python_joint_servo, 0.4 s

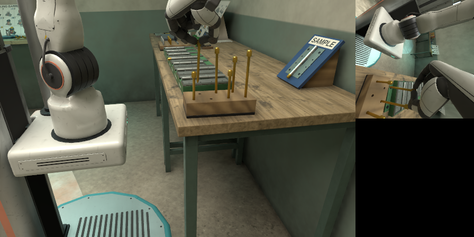R joints 33 -3 110 -18 141 119, 409 -35 1007, 40 48 -78, -77 63 -1, 0, tips 25 52 154, 26 80 157, 9 63 91, -14 60 82, -31 59 74. Torso joints 361. Base. Camera 244 -710 1118, 13 89 -43, 99 -16 -2
arm.servo_j([0.571, -0.048, 1.913, -0.307, 2.458, 2.081])
arm.gripper.move(0.000)
arm.move_thumb(0.025, 0.052, 0.154)
arm.move_index(0.026, 0.080, 0.157)
arm.move_middle(0.009, 0.063, 0.091)
arm.move_ring(-0.014, 0.060, 0.082)
arm.move_little(-0.031, 0.059, 0.074)
torso.move(0.361)
base.move(0.000, 0.000, 0.000)

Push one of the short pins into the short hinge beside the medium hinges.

arm.servo_j([0.660, -0.028, 2.010, -0.165, 2.356, 2.058])
arm.move_thumb(0.025, 0.056, 0.153)
arm.move_index(0.026, 0.077, 0.155)
arm.move_middle(0.009, 0.063, 0.092)
arm.move_ring(-0.014, 0.060, 0.081)
arm.move_little(-0.030, 0.058, 0.074)
